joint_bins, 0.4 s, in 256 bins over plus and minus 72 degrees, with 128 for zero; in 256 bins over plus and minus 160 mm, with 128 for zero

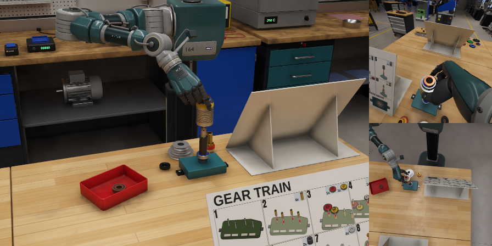R joints 104 59 -104 115 80 -40 65, 542 -80 1090, -6 50 -86, 99 12 0, 30, tips 16 16 125, 16 76 125, 6 45 62, -10 43 55, -22 42 51. Torso joints 736. Base. Camera 1736 -421 1583, -89 21 -41, 22 97 1

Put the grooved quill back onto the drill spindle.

123 128 127 128 122 132 130 38 128 128 128 128 128 128 128 128 128 128 128 128 128 128 128 128 128 128 128
